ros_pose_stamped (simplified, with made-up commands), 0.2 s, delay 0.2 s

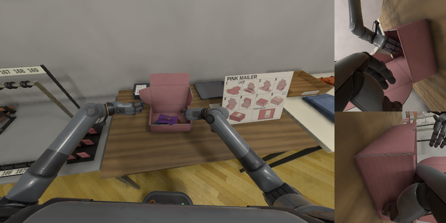R 587 -116 814, 68 10 -72, -9 99 6, 3, tips 16 37 123, 24 56 124, 6 57 124, -14 58 121. L 563 190 926, 88 -28 -37, 30 95 0, 34, tips 17 -21 123, 26 -72 125, 6 -72 125, -15 -72 121. Base. Head 2 49. Camera 126 3 1381, 65 2 -76, 3 -100 0
right_pose: {position: {x: 0.5865, y: -0.1165, z: 0.8142}, orientation: {x: -0.032, y: 0.927, z: 0.043, w: 0.370}}
right_gripper: {position: 0.0034}
right_thumb: {thumb_x: 0.0162, thumb_y: 0.0368, thumb_z: 0.1230}
right_index: {index_x: 0.0243, index_y: 0.0561, index_z: 0.1241}
right_middle: {middle_x: 0.0056, middle_y: 0.0572, middle_z: 0.1241}
right_ring: {ring_x: -0.0136, ring_y: 0.0581, ring_z: 0.1207}
left_pose: {position: {x: 0.5635, y: 0.1900, z: 0.9257}, orientation: {x: 0.129, y: 0.818, z: -0.084, w: 0.554}}
left_gripper: {position: 0.0343}
left_thumb: {thumb_x: 0.0169, thumb_y: -0.0214, thumb_z: 0.1233}
left_index: {index_x: 0.0258, index_y: -0.0720, index_z: 0.1245}
left_middle: {middle_x: 0.0056, middle_y: -0.0722, middle_z: 0.1245}
left_ring: {ring_x: -0.0149, ring_y: -0.0725, ring_z: 0.1207}
base: {forward: 0.0000, left: 0.0000, turn_left: 0.000}
head: {pan: 0.032, tilt: 0.861}

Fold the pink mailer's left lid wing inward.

right_pose: {position: {x: 0.5870, y: -0.1173, z: 0.8063}, orientation: {x: -0.034, y: 0.924, z: 0.043, w: 0.378}}
right_gripper: {position: 0.0000}
right_thumb: {thumb_x: 0.0219, thumb_y: 0.0688, thumb_z: 0.1075}
right_index: {index_x: 0.0234, index_y: 0.0395, index_z: 0.1163}
right_middle: {middle_x: 0.0056, middle_y: 0.0475, middle_z: 0.1194}
right_ring: {ring_x: -0.0136, ring_y: 0.0538, ring_z: 0.1192}
left_pose: {position: {x: 0.5882, y: 0.1832, z: 0.9246}, orientation: {x: 0.152, y: 0.812, z: -0.100, w: 0.555}}
left_gripper: {position: 0.0465}
left_thumb: {thumb_x: 0.0169, thumb_y: -0.0151, thumb_z: 0.1233}
left_index: {index_x: 0.0260, index_y: -0.0779, index_z: 0.1245}
left_middle: {middle_x: 0.0056, middle_y: -0.0781, middle_z: 0.1246}
left_ring: {ring_x: -0.0151, ring_y: -0.0781, ring_z: 0.1207}
base: {forward: -0.0001, left: 0.0000, turn_left: 0.000}
